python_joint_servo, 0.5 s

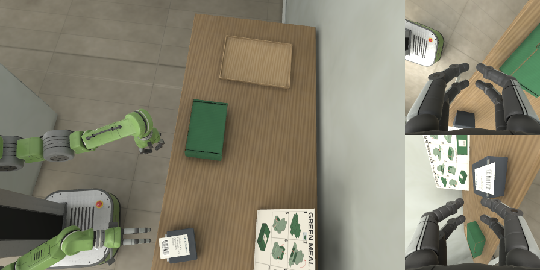R joints -24 -36 44 97 -20 -51 -132, 553 -89 951, 93 1 -37, -37 0 -93, 30, tips 19 -23 147, 18 23 147, -18 23 147, -18 -22 146. L joints 7 10 65 38 58 -145 -108, 578 260 960, 2 0 -100, 93 36 2, 12, tips 19 14 147, 18 -14 147, -18 -13 147, -18 14 147. Torso joints 715. Base. Camera 749 -110 2089, 3 34 -94, 100 -6 1
right.servo_j([-0.423, -0.633, 0.763, 1.695, -0.347, -0.882, -2.298])
right.gripper.move(0.030)
right.move_thumb(0.019, -0.023, 0.147)
right.move_index(0.018, 0.023, 0.147)
right.move_middle(-0.018, 0.023, 0.147)
right.move_ring(-0.018, -0.022, 0.146)
left.servo_j([0.127, 0.172, 1.136, 0.658, 1.013, -2.536, -1.891])
left.gripper.move(0.012)
left.move_thumb(0.019, 0.014, 0.147)
left.move_index(0.018, -0.014, 0.147)
left.move_middle(-0.018, -0.013, 0.147)
left.move_ring(-0.018, 0.014, 0.147)
torso.move(0.715)
base.move(0.000, 0.000, 0.000)

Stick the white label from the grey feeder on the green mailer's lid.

right.servo_j([-0.426, -0.630, 0.763, 1.693, -0.349, -0.885, -2.295])
right.move_thumb(0.019, -0.022, 0.147)
right.move_ring(-0.018, -0.022, 0.147)
left.servo_j([0.130, 0.176, 1.132, 0.657, 1.013, -2.534, -1.894])
left.move_middle(-0.018, -0.014, 0.147)
base.move(-0.027, -0.094, 0.049)
